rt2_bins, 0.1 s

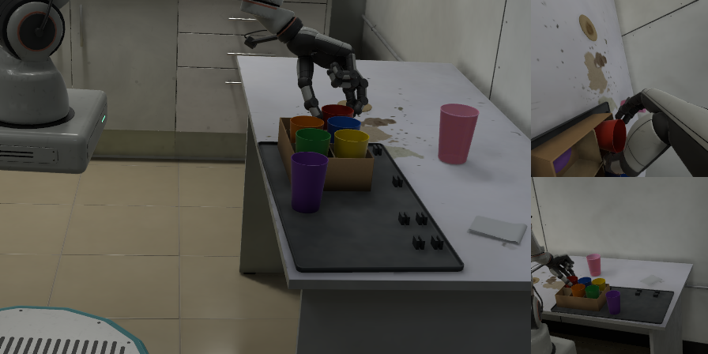R 686 245 110, 28 -48 -83, 86 51 0, 79, tips 21 16 176, 34 117 178, 9 117 178, -14 57 91, -31 57 81. Camera 452 -1637 739, 4 92 -39, 100 -2 6

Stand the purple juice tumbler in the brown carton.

0 128 128 128 128 128 128 106 128 128 128 128 128 128 128 128 128 128 128 128 128 128 129
